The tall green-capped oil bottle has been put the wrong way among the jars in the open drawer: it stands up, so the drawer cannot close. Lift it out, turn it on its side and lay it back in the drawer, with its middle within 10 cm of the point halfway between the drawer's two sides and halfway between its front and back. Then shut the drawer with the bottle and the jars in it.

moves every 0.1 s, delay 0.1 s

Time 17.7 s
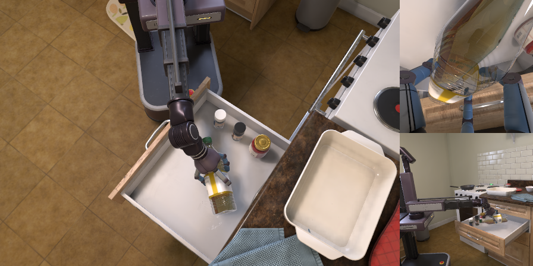C571 R516754298549581467586462534072t500436645i528520645m474520645e482704343

R499513520487463523500
R498512518489465521500
R498510515491470518500
R499508513493475515500
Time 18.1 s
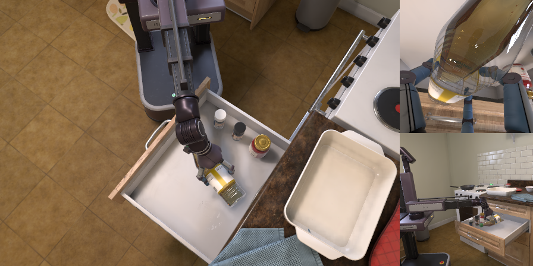C571 R515758304540587473571489570072t500436645i528520645m474520645e486704346

R499505509495482511500
R499503506497488508500
hold
R499500501499497502500
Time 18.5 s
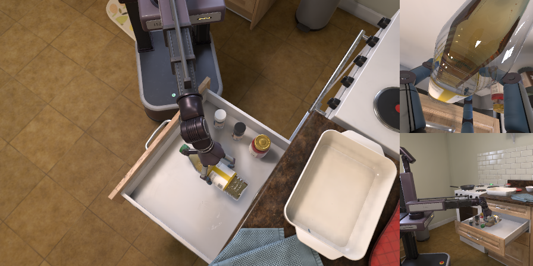C571 R515760307535590475559499581072t500436645i528520645m474520645e488704347

hold
R500500500
hold
hold
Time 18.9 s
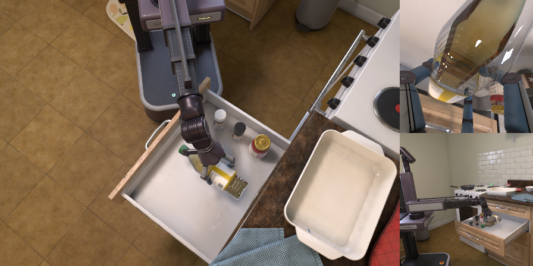C571 R515760307535590475558500582072t500436645i528520645m474520645e488704347

R500503500e499504501
R500509500e499511501
R500518500e500518501
R500526500e500524500
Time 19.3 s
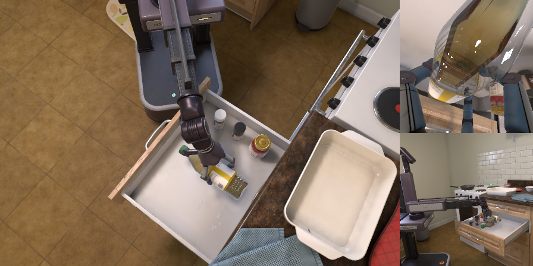C571 R515761307535590475558500582072t500436645i528520645m474520645e488705347

R500528500e500529501
R500525500e499526501
Re500517501
hold
